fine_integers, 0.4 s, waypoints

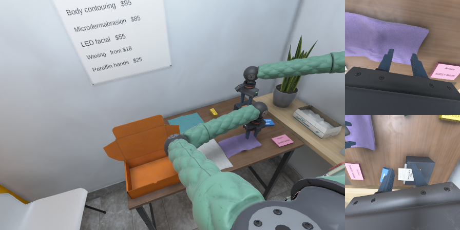R 764 -360 172, 0 0 -100, 98 18 0, 43. L 592 -278 56, -1 0 -100, -18 -98 0, 44. Base. Camera 100 354 856, 74 -22 -64, -38 -92 -12
76436,-36025,17230,20056,24166,-27,4279,59187,-27817,5624,31265,-2856,-82,4400,0,0,0

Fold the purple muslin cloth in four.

76432,-36039,17228,20058,24167,-27,4279,58984,-29514,2502,31319,-1946,-84,4400,-1,10,-1
